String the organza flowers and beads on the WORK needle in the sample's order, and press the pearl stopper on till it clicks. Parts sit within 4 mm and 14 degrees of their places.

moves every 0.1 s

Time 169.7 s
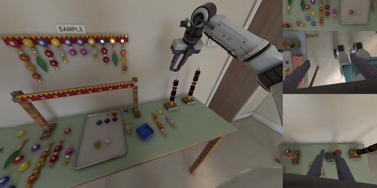C534 R550546391494587549599500512034e600525311 L419535241500600500590500544128e394490173 E474533

R525496523
R515499516
R506500509
hold
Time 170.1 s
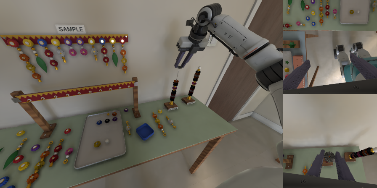C534 R558545398494587549599501511034e599525312 L419535241500600500590500544128e394489173 E474533

R500500500
hold
R500501500
R500505500
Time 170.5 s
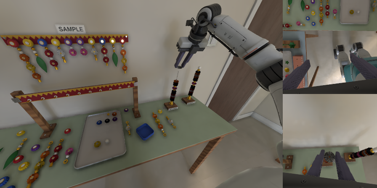C534 R558545398494587550599500511034e599525312 L419535241500600500590500544128e394490173 E474533

R500510500
R500512500
R500514500
R500517499
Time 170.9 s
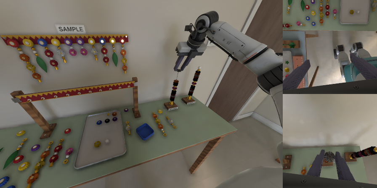C534 R558551398495586550599500511034e601527311 L419535241500600500590500544128e394489173 E474533

R500521500
R500526500
R500528500
R500523500
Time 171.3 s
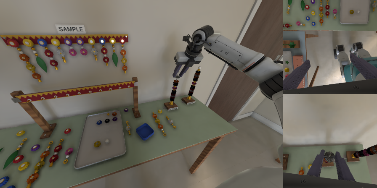C534 R558562398495587550599500510034e604532309 L419535241500600500590500544128e394489173 E474533

R500516500500500500507
R500509500
hold
hold
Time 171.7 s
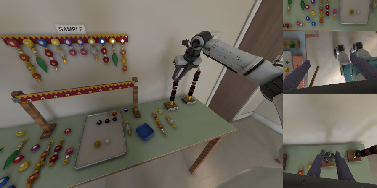C534 R558566398495586550599500510042e605533309 L419535241500600500590500544128e394490173 E474533

hold
hold
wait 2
R501499492
R501499483
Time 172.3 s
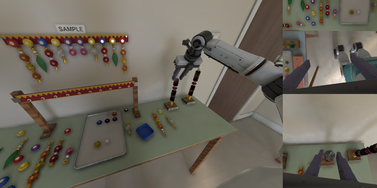C534 R558565396495586550599500510041e606533308 L419535241500600500590500544128e394489173 E474533

R502499469
R500500459
R488506458500500500500
R475514462501500500500
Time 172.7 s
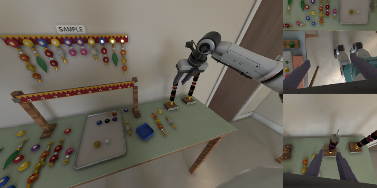C534 R555567379495586551599500510041e613535301 L419535241500600500590500544128e394490174 E474533

R466520468501500500500e500498499
R462522472501500500500e495498506
R460522476501500501500
R459523480501500501500
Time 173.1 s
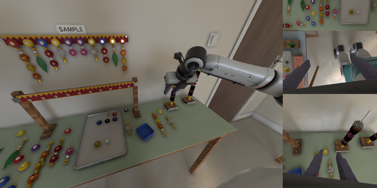C534 R538577367495584554600500510041e611535303 L419536241500600500590500544128e394489173 E474533

R458523484502500500500
R457523486
R455522489501499501500
R454522493502499501500e463503524
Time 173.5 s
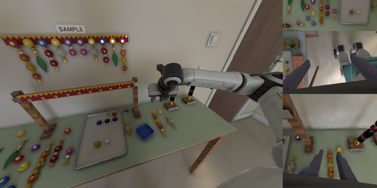C534 R519587361494583556599500510041e599537314 L419536241500600500590500544128e394490173 E474533

R454521496502500500500e461501523
R454520498502500500500
R454520501502499501500
R454521503502499501500
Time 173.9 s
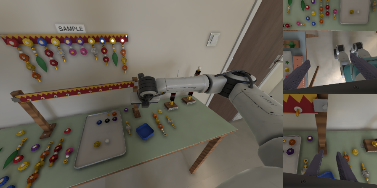C534 R498596361494581558599500510041e580538323 L419535241500600500590500544128e394489173 E474533

R454520506502500501500
R453519508502500501500
R454519510502499500500
R455519512502499500500
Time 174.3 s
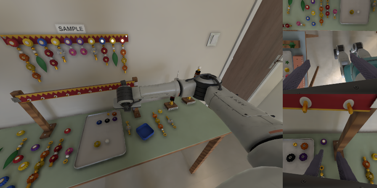C534 R477604365494579561599499510041e559543327 L419535241500600500590500544128e394489173 E474533

R454518514502500501500
R455517515502500501500
R457516515502499501500
R460515515502499501500
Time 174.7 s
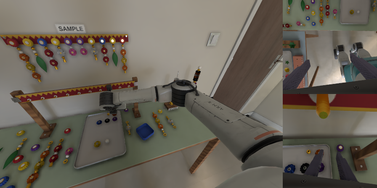C534 R460611370494578562600500510041e538547324 L419535241500600500590500544128e394489173 E474533

R470511512
R481507507502500500500
R491503504
hold
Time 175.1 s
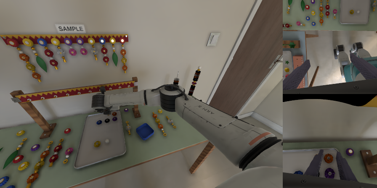C534 R450615373494576564600499510041e527550320 L419535241500600500590500544128e394489173 E474533

R501500501500499501500
hold
hold
R499509501
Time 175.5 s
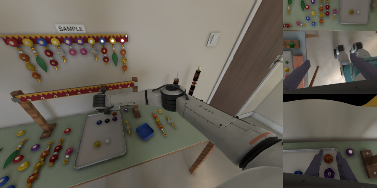C534 R450615374493576564599500510041e528550321 L419535241500600500590500544128e394489173 E474533

R499517502
R500519502
R500515501500500500497
R500509499
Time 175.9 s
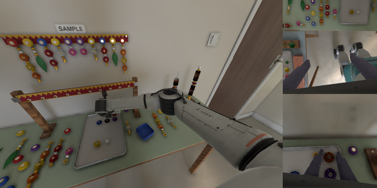C534 R450622374493577564599500510041e527554320 L419535241500600500590500544128e394489173 E474533

R499503499
hold
R500500500500500500497
hold
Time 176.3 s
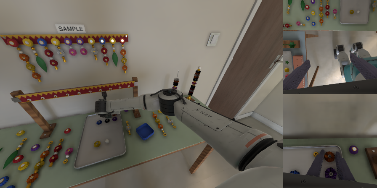C534 R450623374493577564599500510035e527554320 L419535241500600500590500544128e394489173 E474533

R500500501500500500497
R500500500
hold
hold
hold
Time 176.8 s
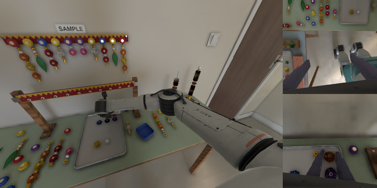C534 R450623374493577564599500510035e527554320 L419535241500600500590500544128e394489173 E474533

R500491500
R501481498
R503470487
R507463476
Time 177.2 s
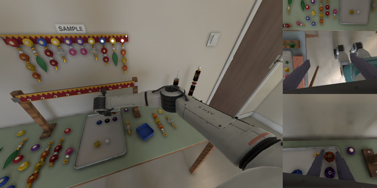C534 R450617373493577564599500510035e529550321 L419535241500600500590500544128e394489173 E474533

R519462475
R531464479
R540468486
R545471492
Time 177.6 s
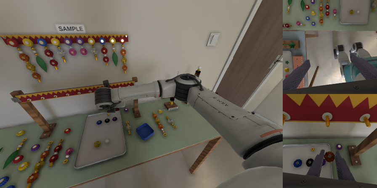C534 R460601363492576564599501511035e542541325 L419535241500600500590500544128e394489173 E474533

R548472496e547490505
R549473498e546489501
R549474500e547488498
R549474502
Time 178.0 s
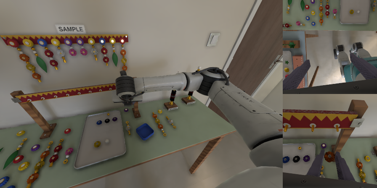C534 R484588361493576564599501511035e564537326 L419536241500600500590500544128e394490173 E474533

R548472505
R548473507
R546471509
R546472511
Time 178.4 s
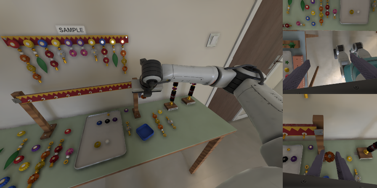C534 R505576364493576564599501511035e584533321 L419536241500600500590500544128e394490173 E474533

R545472513
R544471515
R543471517
R543472519
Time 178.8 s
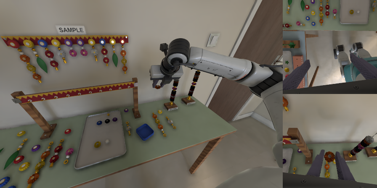C534 R522564370493577564599500511035e600531312 L419536241500600500590500544128e394490173 E474533

R542471521
R540472523
R539474526
R539476529
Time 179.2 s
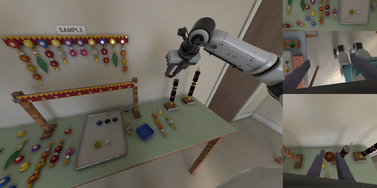C534 R540552379493577564599500511035e607531307 L419536241500600500590500544128e394490173 E474533

R537482533
R533489535
R523496530
R514500520
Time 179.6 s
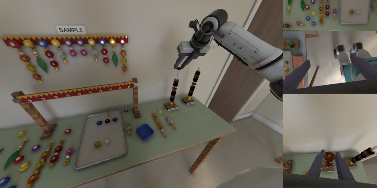C534 R557545395493577563599501511035e608531306 L419536241500600500590500544128e394490173 E474533

R506501510
hold
hold
hold
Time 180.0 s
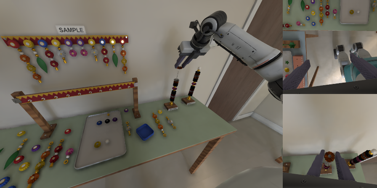C534 R558545398493577564599500510035e607531307 L419536241500600500590500544128e394490173 E474533

R500505500
R500510499
R500512499
R499511500
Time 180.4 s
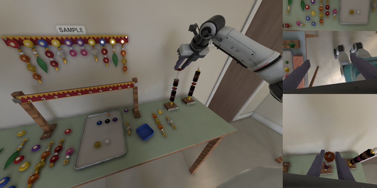C534 R558549397493577564599500510035e608532306 L419536241500600500590500544128e394490173 E474533

R500514500
R500518500
R500522500
R500523500
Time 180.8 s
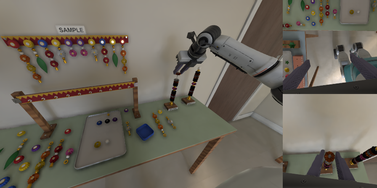C534 R558557398493577564599500510035e610534304 L419536241500600500590500544128e394490173 E474533

R500519500
R500513500500500500507
R500507499
hold
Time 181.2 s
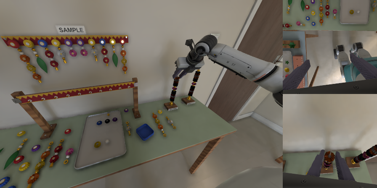C534 R558563398493577564599500510035e612536303 L419536241500600500590500544128e394490173 E474533

hold
hold
hold
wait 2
R501499493
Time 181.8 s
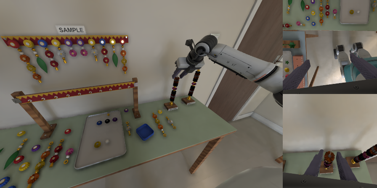C534 R558563397493577564599500510042e612536303 L419536241500600500590500544128e394490173 E474533

R501499482
R501499468
R497501458500498500500
R483508460500494500500
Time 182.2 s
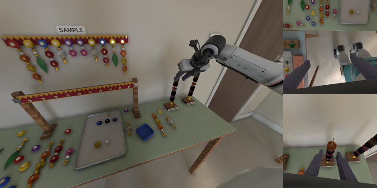C534 R558563384493576564599500511042e618537296 L419536241500600500590500544128e394490173 E474533

R468516467499491500500
R458521475499490500500
R455523480499489500500
R454523483499488500500
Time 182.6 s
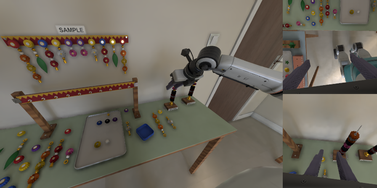C534 R541571372484576562597500526042e617538297 L419536241500600500590500544128e394490173 E474533

R454522484500488500500e488498514 Le500501500
R454522486500489500500
R453521487500489500500
R453523488499488501500
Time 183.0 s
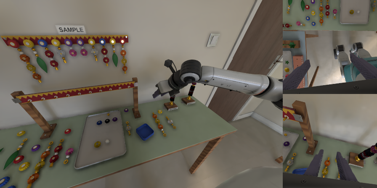C534 R523579367475576559592499540042e610538305 L419536241500600500590500544128e394490173 E474533

R453522489499488501500
R453522490500489500500e475502520
R452522491500489500500e472503521
R452520492500489500500
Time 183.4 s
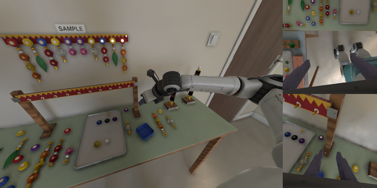C534 R499590361463577552582500557042e598539314 L419535241500600500590500544128e394489173 E474533

R452521493500489501500
R452522495500489501500
R452521496500489500500
R451520497501489500500
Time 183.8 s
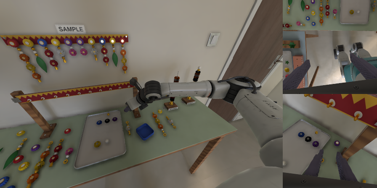C534 R478600358455577545571500570042e583543322 L419535241500600500590500544128e394490173 E474533

R451520497501489501500
R452521498500489501500
R452520500500490500500
R453519501500490500500
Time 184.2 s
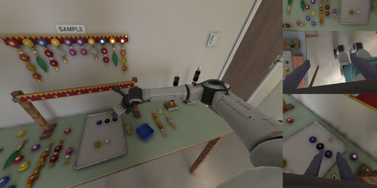C534 R458608357449577538560500580042e565548326 L419535241500600500590500544128e394489173 E474533

R456518501500490500500
R467514501500493501500
R479508501501496501500
R491503501
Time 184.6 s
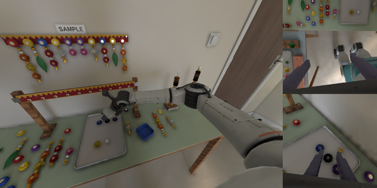C534 R441615357444577532549500587042e552552326 L419535241500600500590500544128e394489173 E474533

hold
hold
hold
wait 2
R501500501
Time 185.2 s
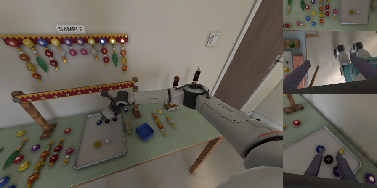C534 R440615358444576532549500587042e551552326 L419535241500600500590500544128e394490173 E474533

hold
hold
hold
R500509499
R500518499
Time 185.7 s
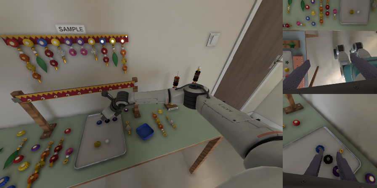C534 R440617358444576532549500587042e552553326 L419535241500600500590500544128e394490173 E474533

R500519499
R500515500
R500509500
hold
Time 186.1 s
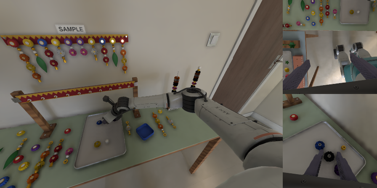C534 R440623358444577532549500587042e551556325 L419535241500600500590500544128e394490173 E474533

hold
R500500499499500500497
hold
hold
